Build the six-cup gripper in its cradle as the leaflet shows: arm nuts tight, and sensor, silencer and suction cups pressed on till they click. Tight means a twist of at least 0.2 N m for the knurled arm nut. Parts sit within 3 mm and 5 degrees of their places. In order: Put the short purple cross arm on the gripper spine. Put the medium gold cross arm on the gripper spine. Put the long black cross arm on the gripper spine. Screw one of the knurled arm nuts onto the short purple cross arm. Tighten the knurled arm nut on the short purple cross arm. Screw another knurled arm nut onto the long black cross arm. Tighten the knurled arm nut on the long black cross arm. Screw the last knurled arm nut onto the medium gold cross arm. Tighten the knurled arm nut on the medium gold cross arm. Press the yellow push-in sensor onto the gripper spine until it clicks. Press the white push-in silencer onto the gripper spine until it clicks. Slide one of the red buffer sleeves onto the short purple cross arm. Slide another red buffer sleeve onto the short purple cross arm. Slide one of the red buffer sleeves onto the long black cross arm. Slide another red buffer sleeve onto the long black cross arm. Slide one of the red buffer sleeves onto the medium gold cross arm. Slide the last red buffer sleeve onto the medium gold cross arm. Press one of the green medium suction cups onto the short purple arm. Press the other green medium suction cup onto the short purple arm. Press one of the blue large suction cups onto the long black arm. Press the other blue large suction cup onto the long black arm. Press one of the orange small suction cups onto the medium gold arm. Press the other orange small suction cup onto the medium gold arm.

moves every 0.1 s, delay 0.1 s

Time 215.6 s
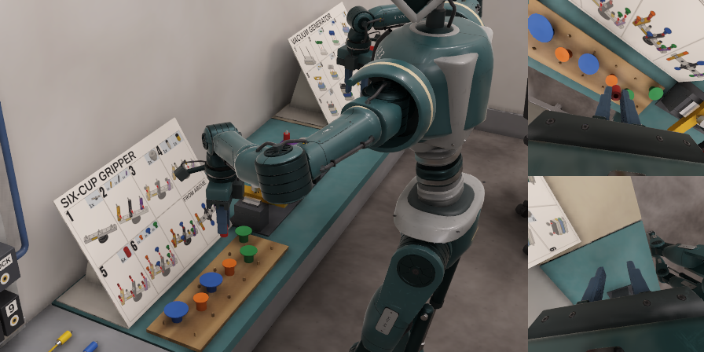C531 R564722736500600500579500439039e638662748 L479732582499600499512501599016e508660514

L539486554500494500500e466494537
L538486554500494500500e464494545
L537487553501494499500e466492553
L535490549501495499500
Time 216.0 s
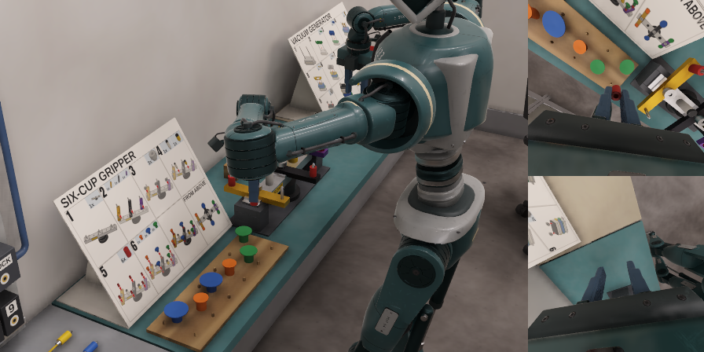C531 R564723736500600500579500439039e638662748 L493727602499600499505501600016e494658529

L531494543501495500500
L525499535501496500500
L519503528500496500500
L513508518
